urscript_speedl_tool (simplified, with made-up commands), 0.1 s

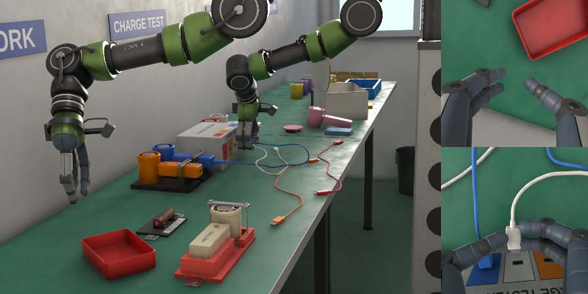R 63 426 1661, -1 100 -3, -35 -3 -94, 12, tips 0 -16 128, 12 13 130, -12 13 129. L -290 346 1086, 1 100 0, -1 0 -100, 24, tips 0 21 146, 12 -20 146, -12 -21 147. Base. Camera 1263, -1 24 97, 100 5 0

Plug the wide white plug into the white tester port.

right: speedl(in_tool([-0.025, 0.001, -0.007, 0.06, 0.00, 0.01]), a=5)
right: rq_move(255)
right: set_thumb([0.000, 0.000, 0.000])
right: set_index([0.000, 0.000, 0.000])
right: set_middle([0.000, 0.000, 0.000])
left: speedl(in_tool([0.000, 0.000, 0.000, 0.00, 0.00, 0.00]), a=5)
left: rq_move(205)
left: set_thumb([0.000, 0.000, 0.000])
left: set_index([0.000, 0.000, 0.000])
left: set_middle([0.000, 0.000, 0.000])
set_base([0.000, 0.000, 0.00])
